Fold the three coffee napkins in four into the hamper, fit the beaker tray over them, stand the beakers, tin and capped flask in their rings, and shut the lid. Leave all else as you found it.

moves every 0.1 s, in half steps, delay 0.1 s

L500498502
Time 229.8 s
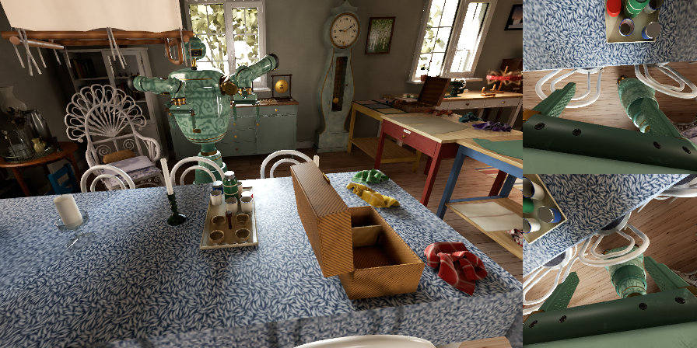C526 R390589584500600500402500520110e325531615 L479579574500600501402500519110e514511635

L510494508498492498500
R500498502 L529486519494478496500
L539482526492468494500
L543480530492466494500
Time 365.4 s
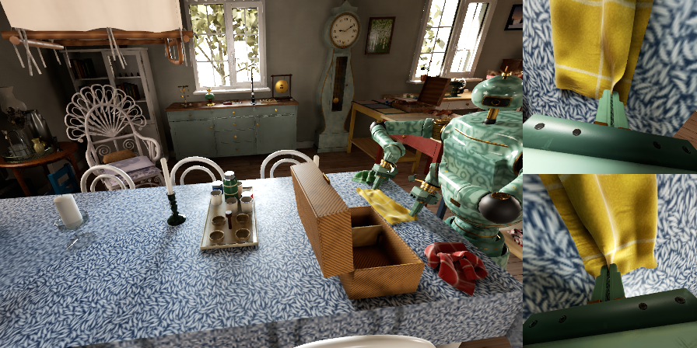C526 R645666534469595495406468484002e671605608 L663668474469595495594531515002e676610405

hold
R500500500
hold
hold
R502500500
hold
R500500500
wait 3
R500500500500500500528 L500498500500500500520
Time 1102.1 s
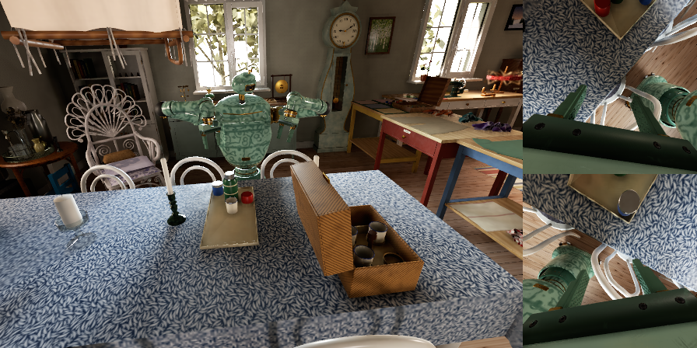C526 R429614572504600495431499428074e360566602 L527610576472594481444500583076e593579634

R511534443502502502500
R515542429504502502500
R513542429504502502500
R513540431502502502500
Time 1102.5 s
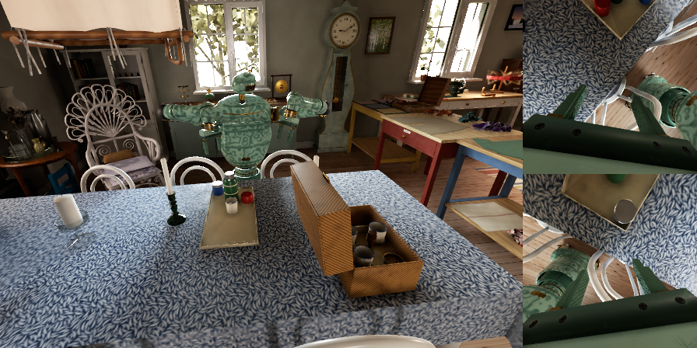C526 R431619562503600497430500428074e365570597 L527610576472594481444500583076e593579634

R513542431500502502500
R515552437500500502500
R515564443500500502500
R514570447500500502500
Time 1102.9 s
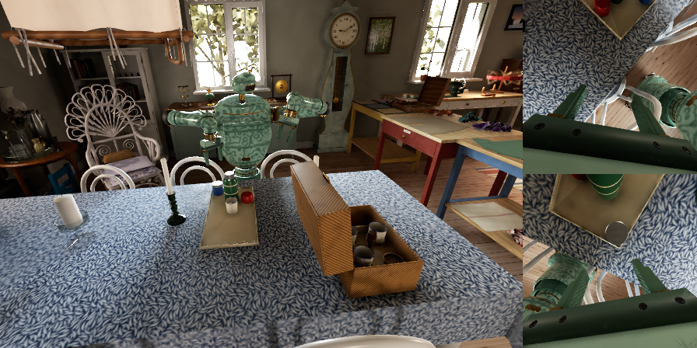C526 R434631547501600500430501429074e376578588 L527610576472594481444500583076e593579634

R514568451
R508564466
R503556484
R500534496498500500500
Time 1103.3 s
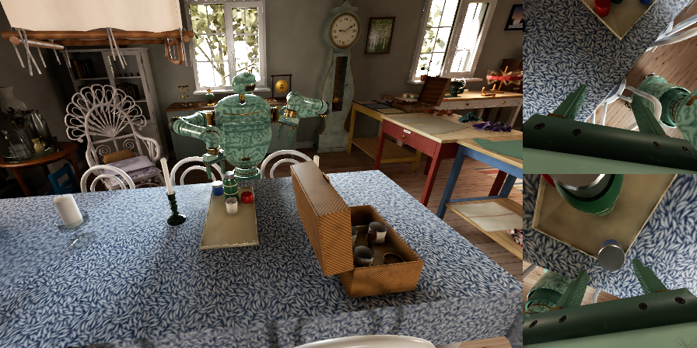C526 R437644538500600501430501429074e382585585 L527610576472594481444500583076e593579634

hold
hold
hold
R498518500
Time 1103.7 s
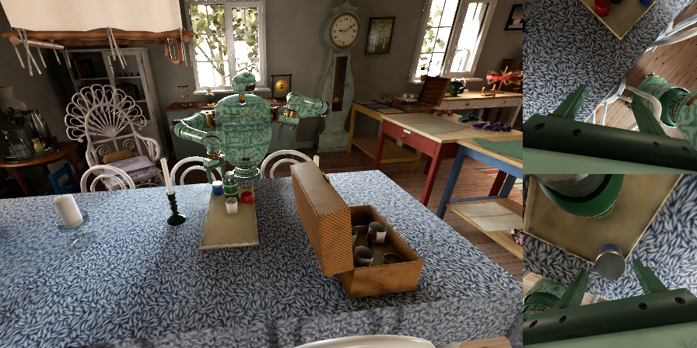C526 R437648538500600500430500429074e382588585 L527610576472594481444500583076e593579634

R498538502
R498546502
R498540502
R498524502
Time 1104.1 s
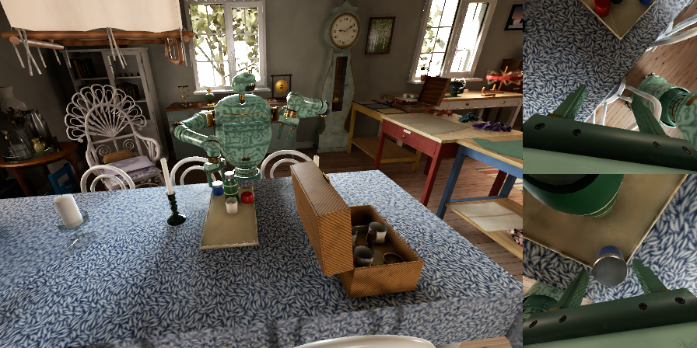C526 R436655538500600500430500429074e382592584 L527610576472594481444500583076e593579634

R500508502
hold
hold
R500498502500500500492
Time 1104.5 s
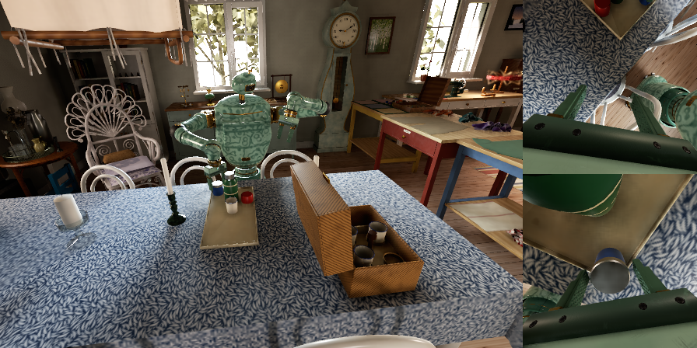C526 R436658538500600500430500429074e382594584 L527610576472594481444500583076e593579634

hold
R498498500500500500492
hold
R500500500500500500492
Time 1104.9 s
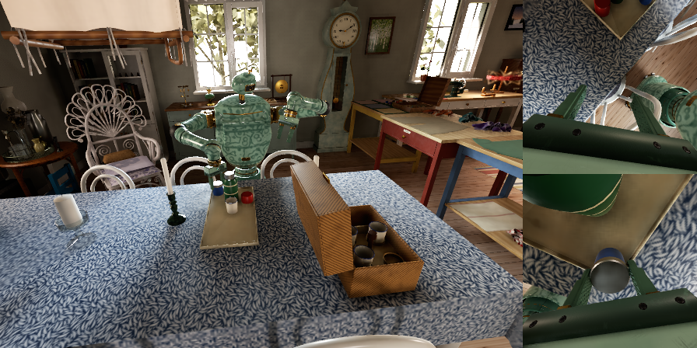C526 R436658538500600500430500429058e382594584 L527610576472594481444500583076e593579634

R500500502
hold
hold
R500482502500500500492
R500466504
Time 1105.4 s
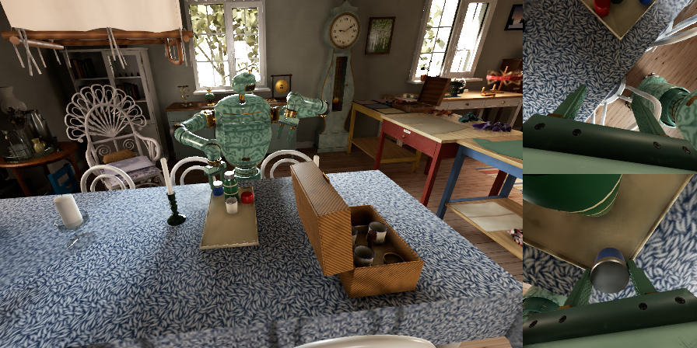C526 R436658538500600500430500429056e382594584 L527610576472594481444500583076e593579634

R500456504
R500460504
R500474502
hold
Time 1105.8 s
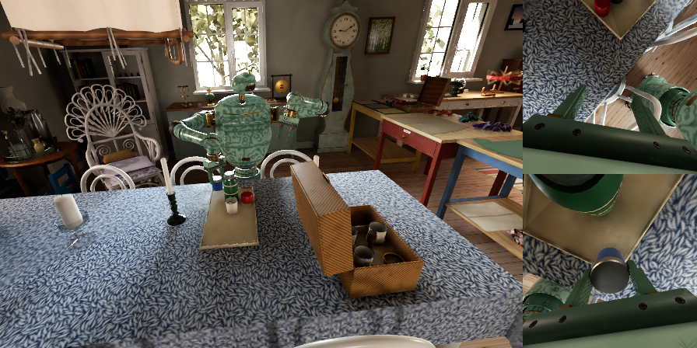C526 R436650538500600500430500429056e381590585 L527610576472594481444500583076e593579634

hold
hold
R499468514
R495440526
R491426530
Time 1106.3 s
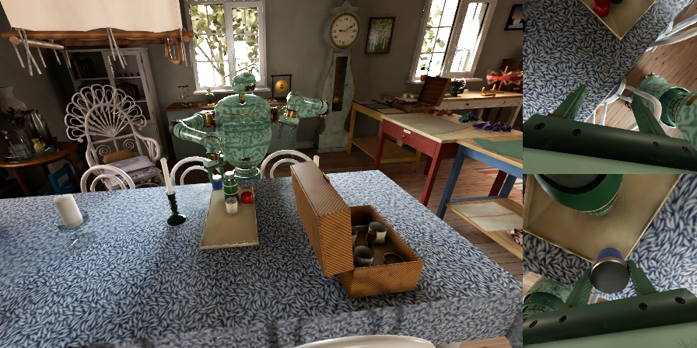C526 R436645540500600500430500429056e379585586 L527610576472594481444500583076e593579634

R491428530500502500500
R491428530
R491430532
R490440550502496502500
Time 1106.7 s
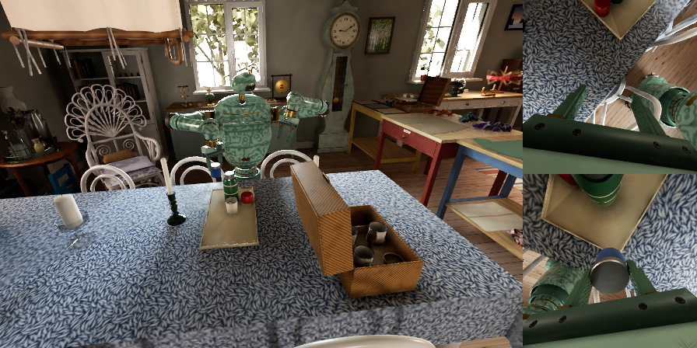C526 R435632545500600499429500430056e376578588 L527610576472594481444500583076e593579634

R487450571502492502500
R488454579500490500500
R488456581500490500500
R488456581502490500500
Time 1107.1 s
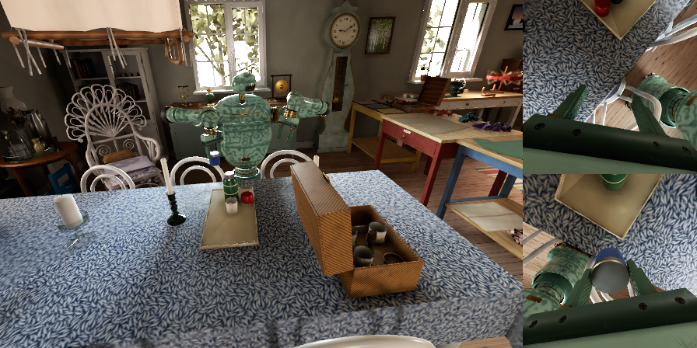C526 R432620561500600499433499426056e368569596 L527610576472594481444500583076e593579634

R487460575502490500500
R492474548
R497490518502498502500
hold
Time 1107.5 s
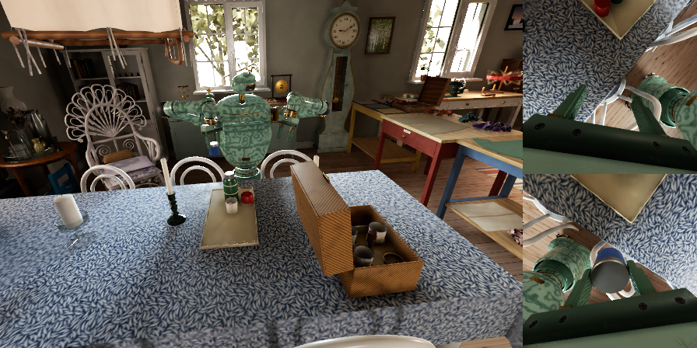C526 R431613573501600499437499422056e364565600 L527609576472594481444500583076e593579634

R500498500
B500499499
B500491494
B500478485
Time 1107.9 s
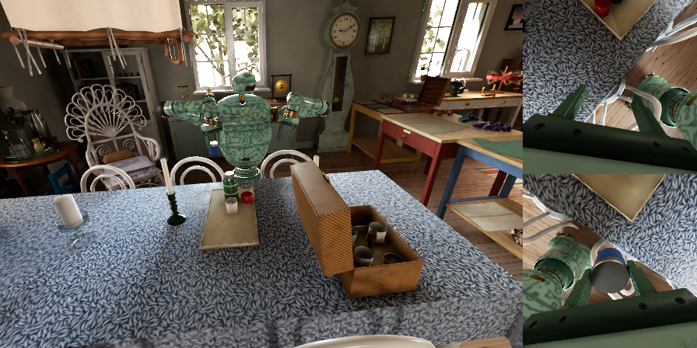C526 R430613573500600500437500422056e362565600 L526610576472594481444500583076e591579633

B499465476
B498454468
B498449464
B498449464
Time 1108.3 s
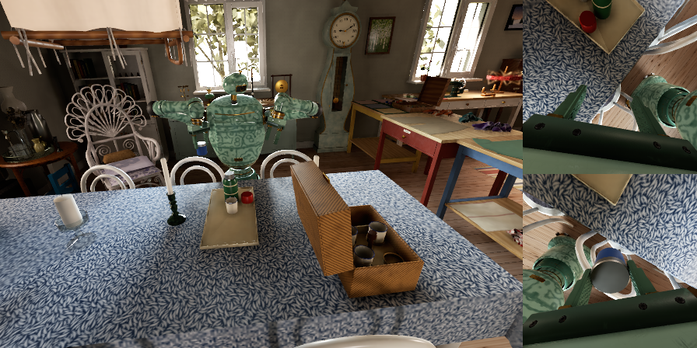C526 R409613574500600500432500427056e344565606 L505610571471594483450500586076e574579624

B499455468
B499465476
B500478485
B501491492
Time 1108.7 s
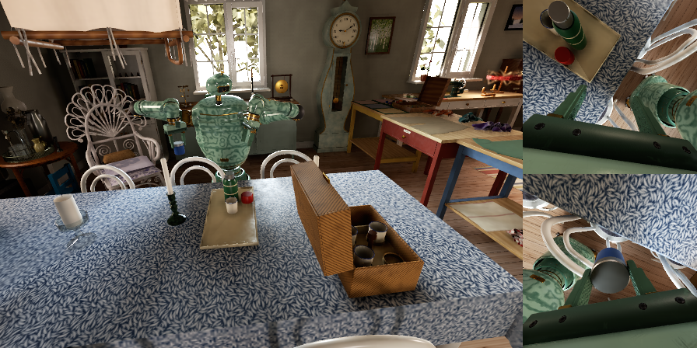C526 R376614579500600500425500433056e315565617 L471610566470594486458500591076e546579612

B503497487
B507496474
B512494460
B515491448
